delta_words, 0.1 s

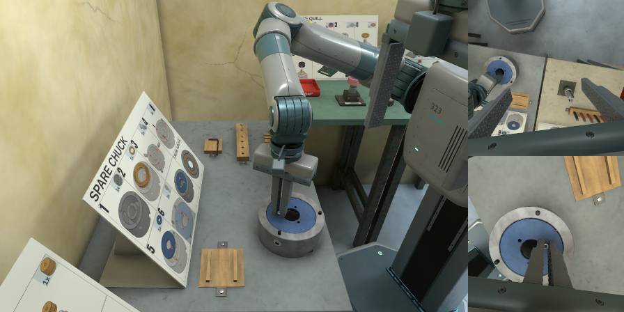R 108 568 550, 0 100 0, -89 0 46, 8. L 222 234 340, 0 100 0, 32 0 -95, 128. Base. Camera 648, 0 59 80, 100 0 0

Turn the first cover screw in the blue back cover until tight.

R down 1 away 1 cw 39 close 8 L right 0 tipaway 0 B500500500
